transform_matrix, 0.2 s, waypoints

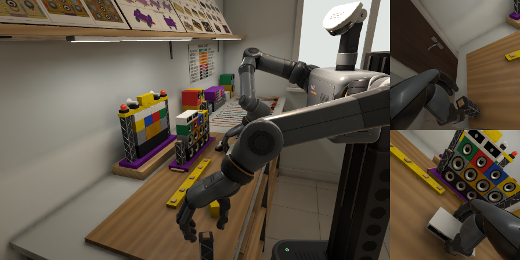R 453 -57 40, 0 0 -100, 96 -27 0, 49, tips 17 13 124, 27 79 125, 6 78 125, -15 78 121. L 565 538 147, 0 0 -100, -99 -14 0, 43, tips 17 -16 124, 26 -76 124, 6 -76 125, -15 -77 121. Base. Camera 544 947 508, 8 -94 -34, -100 -6 -5
right matrix: 0.268 0.963 0.001 0.453 0.963 -0.268 0.001 -0.057 0.001 0.001 -1.000 0.040; gripper: 0.049; thumb: 0.017 0.013 0.124; index: 0.027 0.079 0.125; middle: 0.006 0.078 0.125; ring: -0.015 0.078 0.121
left matrix: 0.137 -0.991 0.002 0.565 -0.991 -0.137 -0.004 0.538 0.004 -0.002 -1.000 0.147; gripper: 0.043; thumb: 0.017 -0.016 0.124; index: 0.026 -0.076 0.124; middle: 0.006 -0.076 0.125; ring: -0.015 -0.077 0.121
base: 0.000 0.000 0.000

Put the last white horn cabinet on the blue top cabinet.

right matrix: 0.268 0.963 0.001 0.453 0.963 -0.268 0.001 -0.056 0.001 0.001 -1.000 0.040; gripper: 0.045; thumb: 0.017 0.012 0.124; index: 0.026 0.074 0.125; middle: 0.006 0.077 0.125; ring: -0.015 0.073 0.121
left thumb: 0.017 -0.017 0.124; index: 0.027 -0.076 0.124; ring: -0.015 -0.076 0.121
